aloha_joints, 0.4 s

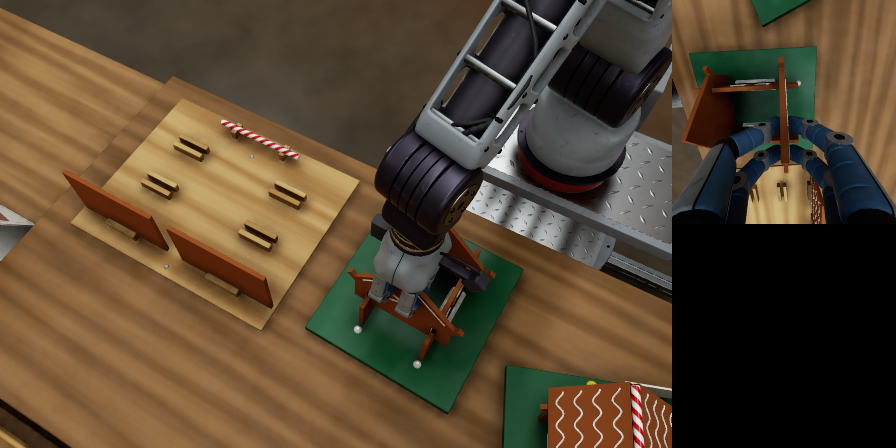R joints 14 12 121 0 47 -11, 707 -108 149, 0 0 -100, 100 -6 0, 1, tips 19 -8 146, 18 9 146, -18 9 145, -18 -7 146. Torso joints 384. Base. Camera 1021 -18 878, -42 -26 -87, -50 87 -1
[0.253, 0.205, 2.110, -0.005, 0.825, -0.192, 0.01, 0.019, -0.008, 0.146, 0.018, 0.009, 0.146, -0.018, 0.009, 0.145, -0.018, -0.007, 0.146, 0.384, 0.000, 0.000, 0.000]

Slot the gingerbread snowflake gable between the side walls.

[0.252, 0.257, 2.148, -0.006, 0.735, -0.192, 0.00, 0.019, 0.012, 0.135, 0.018, -0.023, 0.127, -0.018, -0.020, 0.129, -0.018, 0.022, 0.128, 0.384, 0.000, 0.000, 0.000]
